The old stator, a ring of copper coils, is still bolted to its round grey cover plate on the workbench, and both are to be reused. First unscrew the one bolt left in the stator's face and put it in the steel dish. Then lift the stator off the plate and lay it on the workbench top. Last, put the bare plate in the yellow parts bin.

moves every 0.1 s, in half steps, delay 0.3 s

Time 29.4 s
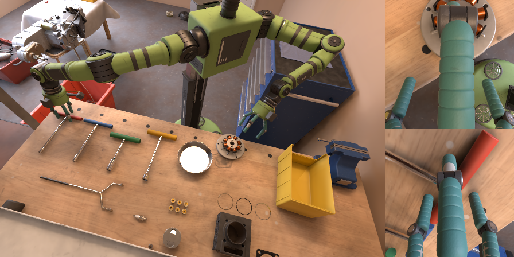C556 R364684384496599484427508568049e432608380 L575670363452571449413467537102e655605431

hold
hold
hold
R500500500
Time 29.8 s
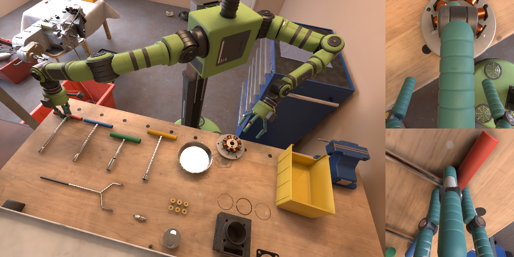C556 R364685383496598483427509568027e432608380 L575670363452571449413467537102e655605431

R500494500
R502482500
R506462498
R512440495e511450479
R522424493e520444467
R531420492e526438464
R531434490
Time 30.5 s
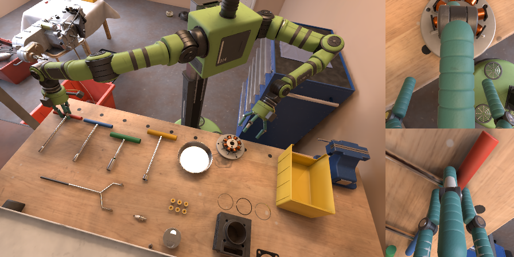C556 R365681383496598483427509568027e433603379 L575670363452571449413467537102e655605431

R525454492500500498500
R514474495
hold
hold
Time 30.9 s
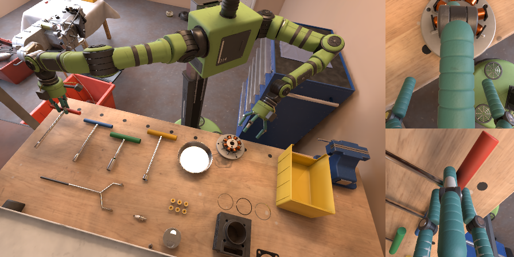C556 R369669382496598483427509568027e437594374 L575670363452571449413467537102e655605431

hold
hold
R503498488496504502500
R504500472490508505500
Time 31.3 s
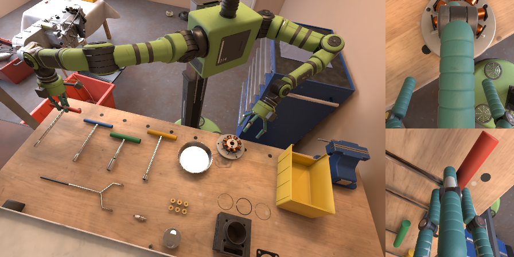C556 R370667382497599483427509568027e437593373 L575670363452571449413467537102e655605431

R508502444481516509500
R511504421475524512500
R518502401469528512500
R525496393467532512500
R533488390467534510500
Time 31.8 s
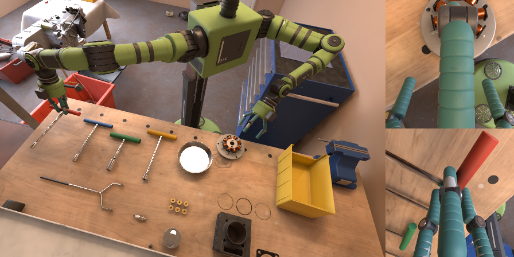C556 R371668376492597477431511571027e440589371 L575670363452571449413467537102e655605431

R543480389468536506500
R555468391468536502500
R567458394470536500500
R577446401472536498500
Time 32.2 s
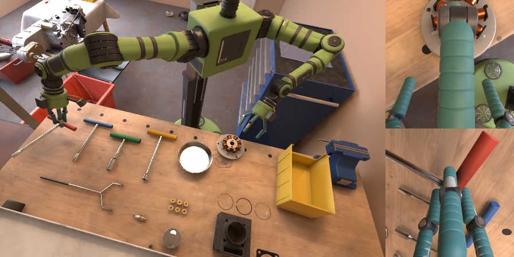C556 R375667358480591463444521580027e447579367 L575670363452571449413467537102e655605431

R586436407474534494500
R593426422478532493500
R594424436482528493500
R575440459488520493500e580446497
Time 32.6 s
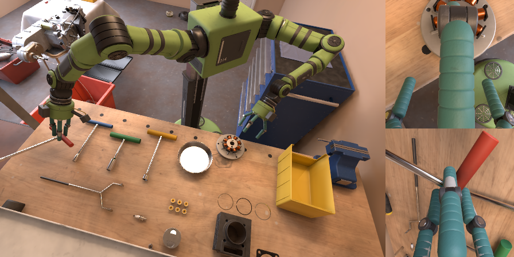C556 R386661340470583453462535586027e458566365 L575670362452571449413467537102e655605431

R552460477494512496500e556466500
R531476490498506496500e523472516
R522482493498504498500e495462546
R522482495498504498500e467452578
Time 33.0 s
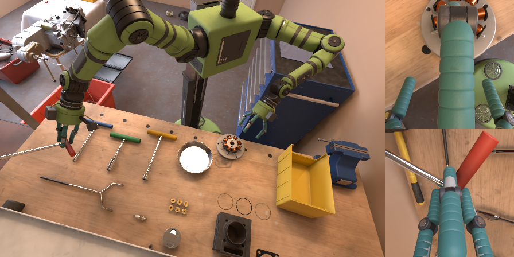C556 R401649330466580451478544587027e471556364 L575671363452571449413467537102e655605431

R524482496498504498500e436450616
R524480496498504498500e411462645
R522478493498504498500e413482641
R520478493498504500500e433496610
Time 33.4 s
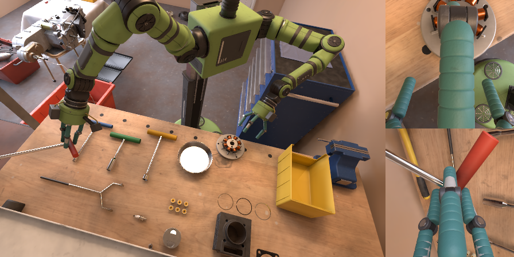C556 R404646329466580451481545587027e468549375 L575670362452571449413467537102e655605431

R524476494498506500500e446506593
R540470495498506496500e439522606
R556460498500508494500e431536614
R566454502500508494500e437542602
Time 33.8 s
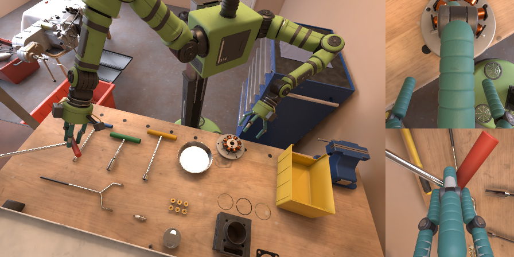C556 R408643328465580451484546587027e456546395 L575670363452571449413467537102e655605431

R580448509504510494500e451542583
R599444516508510493500e462538564
R619446524513508489500e469536546
R630452532519506487500e468538526
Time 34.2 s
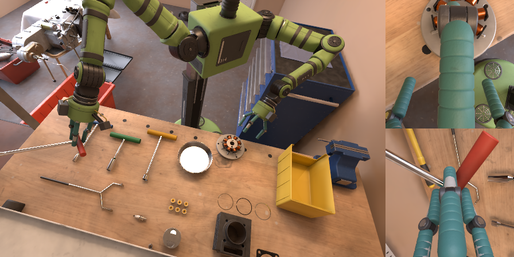C556 R417637328465581453489546588027e445552413 L575670363452571449413467537102e655605431

R634464541523502485500e464546502
R635476547527498484500e459556479
R637488549531494480500e457564455
R639498551535490478500e466554438
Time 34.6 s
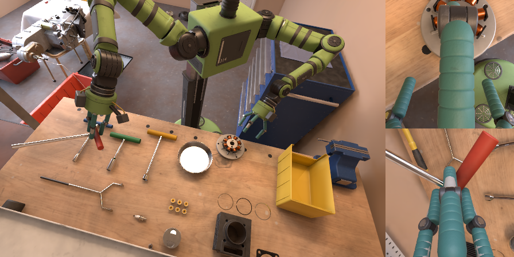C556 R436629331468587461496539592027e440559418 L575670362452571449413467537102e655605431

R639504551538488476500
R637508551538486474500
R635512551538486472500
R631514549538488470500
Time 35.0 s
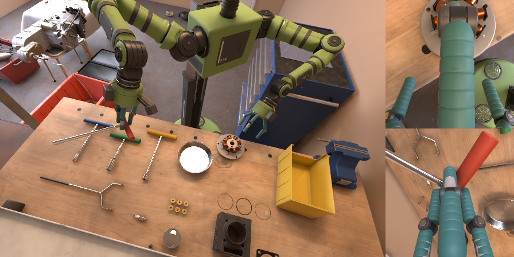C556 R462626340481596479496521598026e434567410 L575670363452571449413467537102e655605431

R625514546538488466500
R621512544538488464500
R618508542538490464500
R614504539536492464500
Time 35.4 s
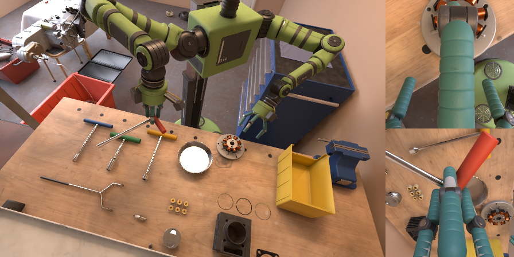C556 R481628347495600496491503600026e435570397 L575670363452571449413467537102e655605431

R610502537537494462500
R608498533535496460500e514554431
R604494529535500460500
R601488525535502460500
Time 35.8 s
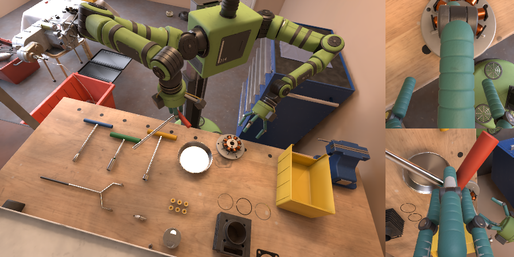C556 R500629354514597517483485598026e436578384 L575670363452571449413467536102e655605431

R597484518535504460500
R593482514533506460500
R588480506533510460500
R582478497531514460500
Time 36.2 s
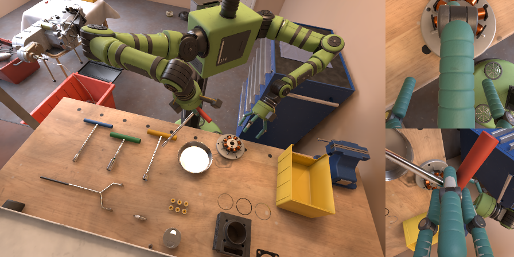C556 R517628359535587535477471593026e439587374 L575670363452571449413467537102e655605431

R577476489531516460500
R573474483531518460500
R568474476531520462500
R562476468530522464500
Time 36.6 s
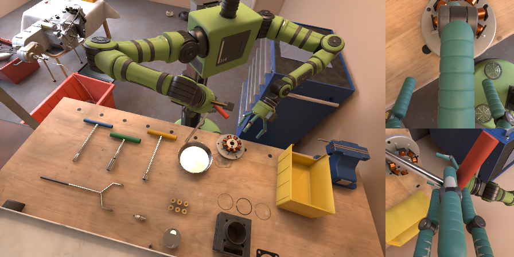C556 R532624360554569547474460588026e441589369 L575670363452571449413467537102e655605431

R555480459530526466500
R545482451528528468500
R538484444528532468500
R532486440528532470500
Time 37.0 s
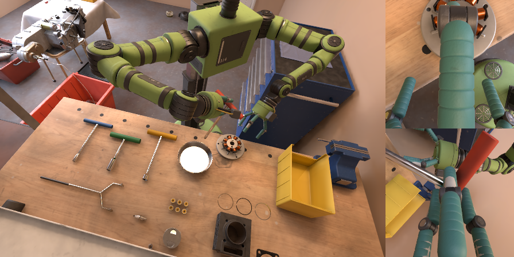C556 R543620356572547551473452583026e444590366 L575670363452571449413467537102e655605431

R530492444526530474500
R531500454522526477500
R532514476515518483500
R532528498509512489500
